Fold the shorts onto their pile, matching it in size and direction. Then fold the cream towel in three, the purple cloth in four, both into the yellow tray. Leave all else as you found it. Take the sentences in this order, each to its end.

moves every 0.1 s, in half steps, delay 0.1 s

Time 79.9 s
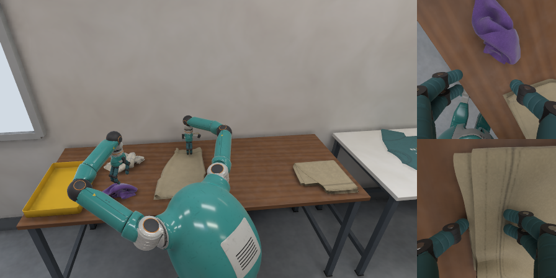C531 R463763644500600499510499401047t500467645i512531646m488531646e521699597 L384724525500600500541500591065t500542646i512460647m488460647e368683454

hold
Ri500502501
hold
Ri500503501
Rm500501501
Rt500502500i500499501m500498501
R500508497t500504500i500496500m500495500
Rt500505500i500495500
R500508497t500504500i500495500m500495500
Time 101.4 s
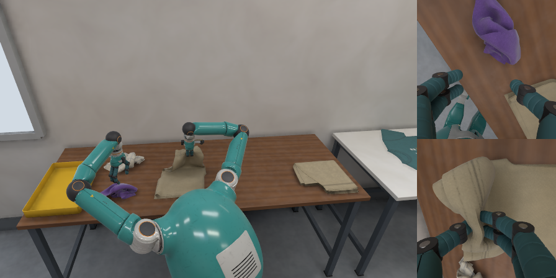C531 R469726579496593537510537408004t500477644i512497645m488498645e543687575 L384724525500600500540500591065t500542646i512460647m488460647e366685454

R463500517500492500500 L477500492500492500500 B491508479
R460500517501490501500 L476500491500492500500 B491509479
R458498516501490501500 L477500490501490501500 B491510478
R455498516501492499500 L476500491501490501500 B490510478
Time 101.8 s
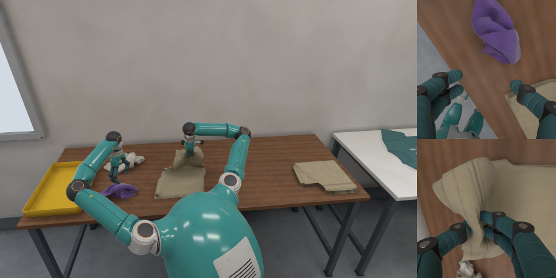C531 R469726580496593537510537408004t500477644i512497645m488498645e545687568 L384724525500600500541500591065t500542646i512460647m488460647e366685455

R454500518501492499500 L476500491500492500500 B490509477
R457500517501490501500e468494506 L474500490500490500500 B490509476
R457500520501490501500e469492504 L474500490500490500500 B490510476
R456498519501490501500 L474500490500490500500 B490511476
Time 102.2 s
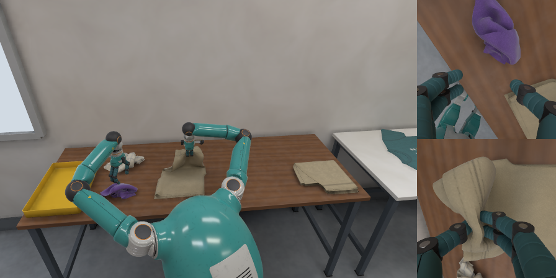C531 R469726579496593537510537408004t500477644i512497645m488498645e545686561 L384724525500600500540500592065t500542646i512460647m488460647e365685455

R451498518500490500500 L471500490500490500500 B490511476
R453500519500490500500 L471500490500490500500 B490510475
R453500519501490501500 L473500491500490500500 B489510475
R456500519501490501500 L474500490500490500500 B489510475
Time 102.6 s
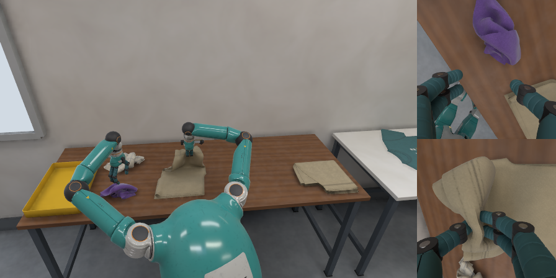C531 R469726579496593537510537408004t500477644i512497645m488498645e545686553 L383724525500600500540500592065t500542646i512460647m488460647e363686455

R454498518500490500500 L473500488500490500500e494494483 B489511475
R453498519500490500500 L473500488500490500500 B490511475
R453500519501490501500 L471500490500490500500 B490510475
R453500519501490501500 L471500490500490500500 B490510475
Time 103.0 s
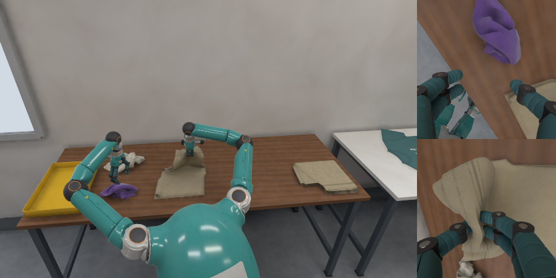C531 R469726579496593536510537407004t500477644i512497645m488498645e544686544 L384724524500600500540500592065t500542646i512460647m488460647e362685455

R454500518501490501500 L474500490499490501500 B490510476
R454498518501490499500 L474500490500490500500 B490510476
R456498519501490499500 L474500490500490500500 B490510476
R456500519501490501500 L474500490500492500500 B490510476
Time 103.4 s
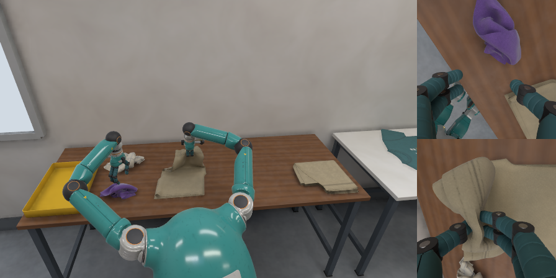C531 R469726579496593537510537408004t500477644i512497645m488498645e541687536 L384724525500600500540500592065t500542646i512460647m488460647e361686456

R457500517501490501500e460498502 L474500490500492500500 B490510477
R457500517501490501500e458496502 L476500491500490500500 B490509478
R458498516500492500500 L476500491500490500500 B490509478
R461500516500492500500 L477500492500492500500 B491509478
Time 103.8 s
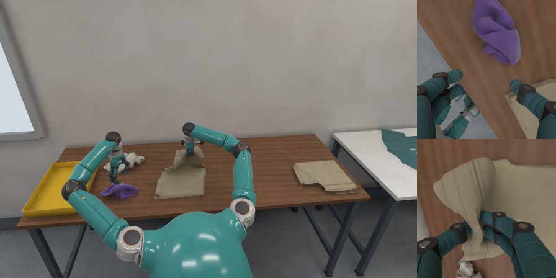C531 R469726579496593537510537408004t500477644i512497645m488498645e539687528 L384724524500600500540500592065t500542646i512460647m488460647e360687457

R461500516501492501500 L477500492500492500500 B491509479
R461500516501492501500 L477500492500492500500 B492509480
R464500516501492499500 L478500491500492500500 B492508481
R465500514501492499500 L480500492500492500500 B492507482
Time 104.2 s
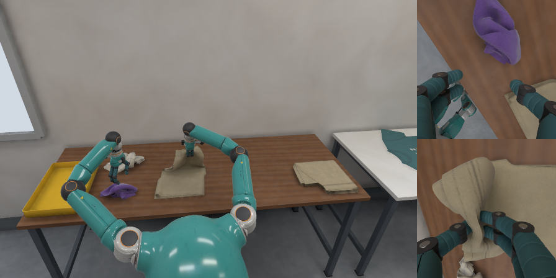C531 R469726579496593537510537408004t500477644i512497645m488498645e534688520 L383724524500600500540500592065t500542646i512460647m488460647e359687457

R467500513501492501500 L481500494500492500500 B492507482
R469498513501494501500 L483500492501494501500 B493507483
R469498513500494500500 L481500494500494500500 B493507484
R471498511500494500500 L483500495500494500500 B494507485
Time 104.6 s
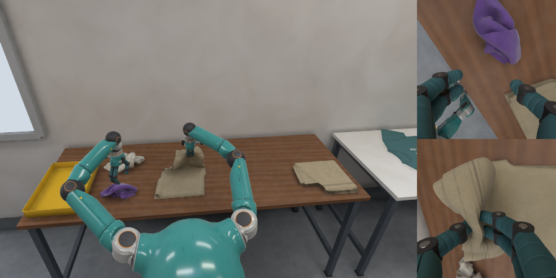C531 R469726579496593537510537408004t500477644i512497645m488498645e530689514 L384724524500600500540500592065t500542646i512460647m488460647e357687458

R474500511501494501500 L486500495500494500500 B494506486
R476500511503494500500 L486500495500496500500 B494505487
R479500508501496499500 L488500495500496500500 B495505488
R480498506500496500500 L488500495500496500500 B496505489
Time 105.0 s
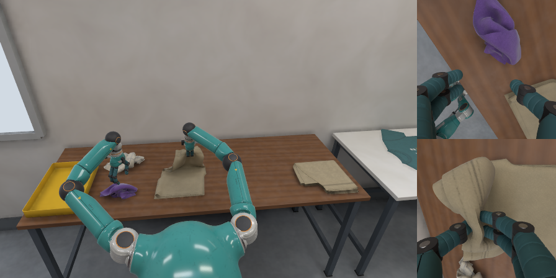C531 R469726579496593537510537408004t500477644i512497645m488498645e525690508 L383724524500600500540500592065t500542646i512460647m488460647e357688458

R482500508500496500500 L487502496500496500500 B496504490
R485500508500496500500 L490500496500496500500 B496503492
R486500506 L494498497 B497503493
R487500505500498500500 L494498497500498500500 B497503493
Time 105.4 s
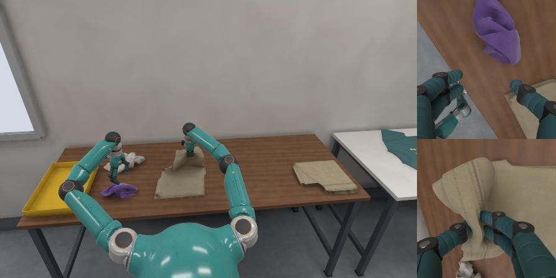C531 R469726579496593537510537408004t500477644i512497645m488498645e521690504 L383724524500600500540500592065t500542646i512460647m488460647e356688458

R489500503 L493502499 B498502494
R494498503501498501500 L496500499500498500500 B498501496
R497498503 L499500499 B499501498
R499500501
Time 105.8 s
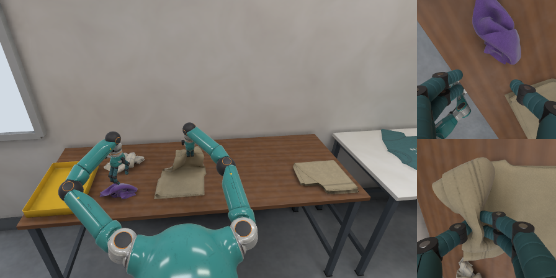C531 R469726579496593537510537408004t500477644i512497645m488498645e518691502 L384724524500600500541500591065t500542646i512460647m488460647e356688459

hold
hold
R500500500
hold
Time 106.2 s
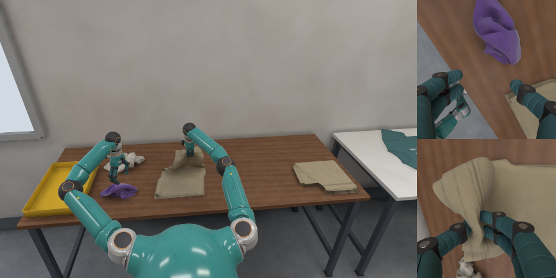C531 R469726579495593537510537408004t500477644i512497645m488498645e518691502 L383724524500600500540500591065t500542646i512460647m488460647e355688458

hold
hold
R502500489510500501500
R505500477520500502500
R509502470524500503500
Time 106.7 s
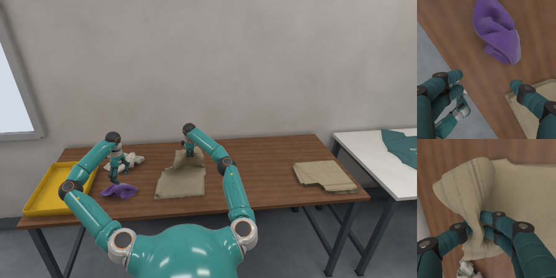C531 R468726578495592540510540409004t500477644i512497645m488498645e522691502 L383724524500600500540500591065t500542646i512460647m488460647e355688458

R507504466524500503500
R504506463526500502500
R504506463527500503500
R505508462526500502500
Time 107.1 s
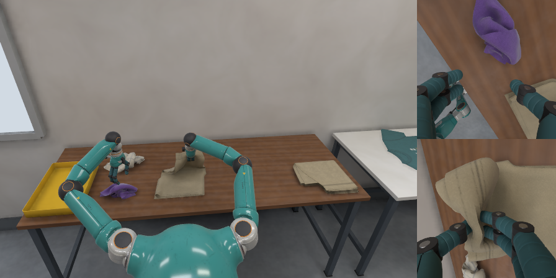C531 R470727572494582556509557418004t500477644i512497644m488498645e539690502 L383724524500600500540500591065t500542646i512460647m488460647e355688458

R505510462526502502500
R504512460524500503500m500483491
R504514460524500503500e528496493
R504516460526500502500
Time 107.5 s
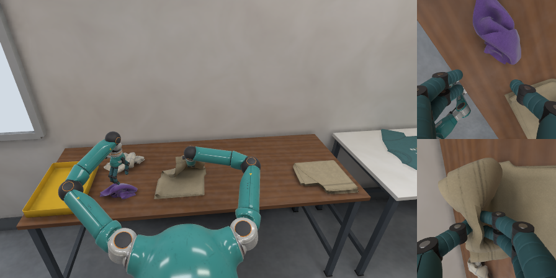C531 R471729563493570571507572431004t500476644i512497644m488498645e548690501 L383724524500600500540500591065t500542646i512460647m488460647e355688458

R504516460526500502500t500524490
R505522459524500503500m500483490
R505528456524500503500
R504534455524500503500
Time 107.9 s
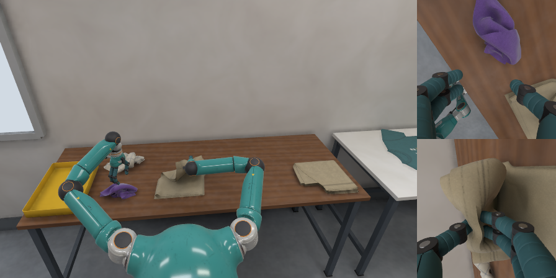C531 R472733555491555583506584445004t500476644i512497644m488498645e552691501 L383724524500600500540500591065t500542646i512460647m488460647e355688458

R504536457523502502500
R504536457524502500500
R505538456526500502500
R504538457523500502500
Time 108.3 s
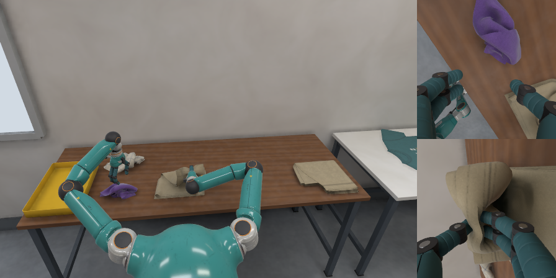C531 R473740545491539592504592461004t500476644i512497644m488498645e550697503 L383724524500600500540500591065t500542646i512460647m488460647e355688458

R504536460517500502500
R504536460514500502500
R504536460514500502500i500484491
R503526470510502501500
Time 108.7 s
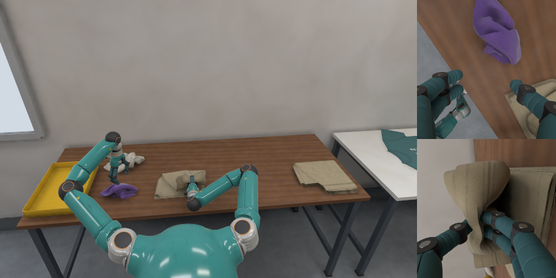C531 R474747536490526596502597475004t500476644i512497644m488498645e545704505 L383724524500600500540500591065t500542646i512460647m488460647e355688458

R501510487506502500500
R500502497
hold
hold
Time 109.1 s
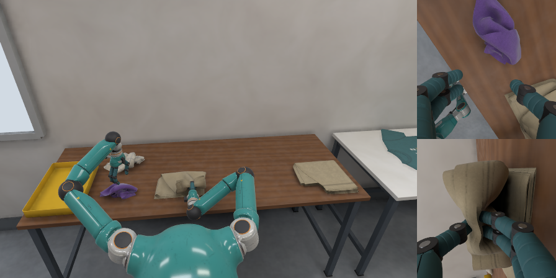C531 R474751533490521597502598479004t500476644i512496644m488498645e542708506 L383724524500600500540500591065t500542646i512460647m488460647e355688458

hold
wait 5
R501502499e497492500
R501506499496500499500e499496499
R500508497493500499500e503500500
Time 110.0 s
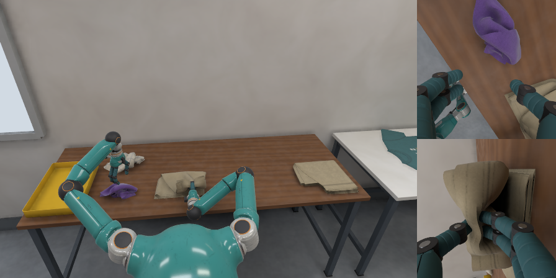C531 R474751533490521597502598479004t500476644i512496644m488498645e541708506 L383724524500600500540500591065t500542646i512460647m488460647e355688458

R501510496493500499500
R500510494494498500500
R500510494494500500500
R501510496493500499500
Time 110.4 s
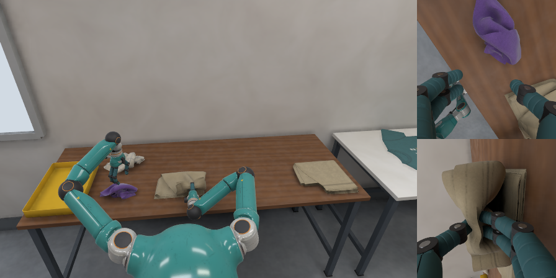C531 R474753532490526596503597474004t500476644i512496644m488498645e542708506 L383724524500600500540500591065t500542646i512460647m488460647e355688458

R500510497493500499500
R500508497494500500500
R500506497
R501502499499500499500
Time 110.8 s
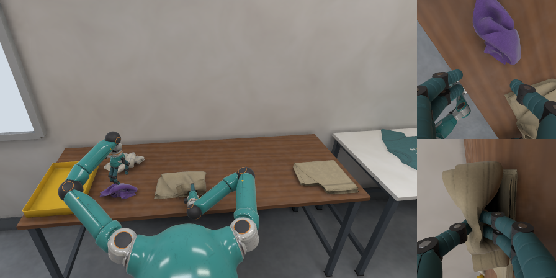C531 R475755531490531595503595470004t500476644i512496644m488498645e542709506 L383724524500600500540500591065t500542646i512460647m488460647e355688458

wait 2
Rt500523491i500486492m500484491
Rt500517495i500497497m500496496
Rt500506499i500516501m500514500
Rt500500501i500519501m500522501
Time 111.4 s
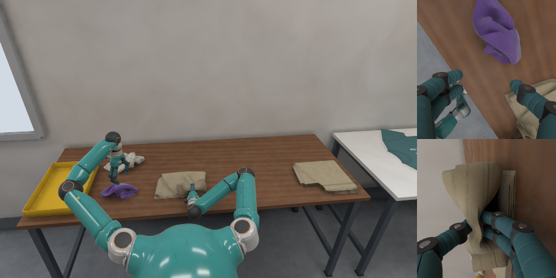C531 R475756531490531595503595469004t500477645i512497645m488499645e543709506 L383724524500600500540500591065t500542646i512460647m488460647e355688458

Rt500497501i500523501m500522501
Rt500495502i500520501m500518501
Rt500498501i500509501m500507501
Ri500501500m500501500
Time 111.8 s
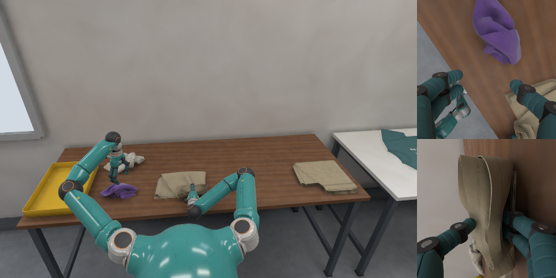C531 R475755531490531595503595469029t500476645i512522646m488523646e543709506 L383724524500600500540500591065t500542646i512460647m488460647e355688458

Rm500498500
Ri500498500
hold
hold
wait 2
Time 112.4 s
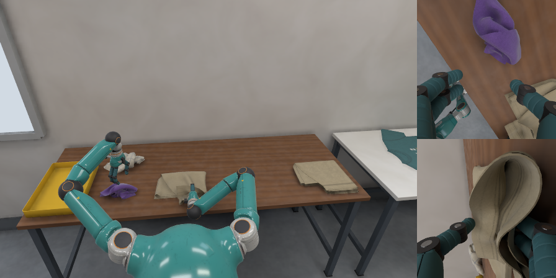C531 R475755531490531595503595469031t500476646i512524647m488523647e543709506 L383724524500600500540500591065t500542646i512460647m488460647e355688458

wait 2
R501500487493500499500
R502498474487500499500
R503498470484500499500
R503498470483500498500i500499500
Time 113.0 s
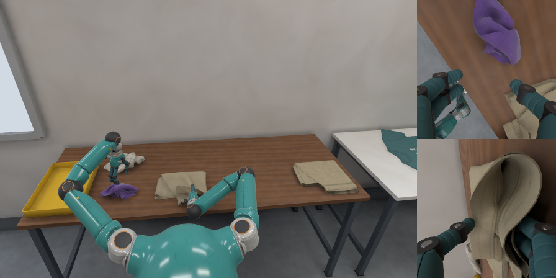C531 R475755527490537593504593463031t500476646i512524647m488524647e543708506 L383724524500600500540500591065t500542646i512460647m488460647e355688458

R503498470483500498500
R503498467484500499500e499486499
R503498464484500499500i500499500e491476498
R503498464484500499500e488464495 Le500502500
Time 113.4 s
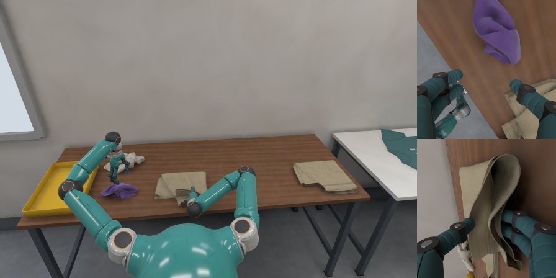C531 R476755520491548587505588452031t500476646i512523647m488524647e543706506 L383724524500600500540500591065t500542646i512460647m488460647e355688458

R503500467486500498500e488460495
R502498472486500498500e488458492
R502498483486500498500e501470493
R503494494486500498500
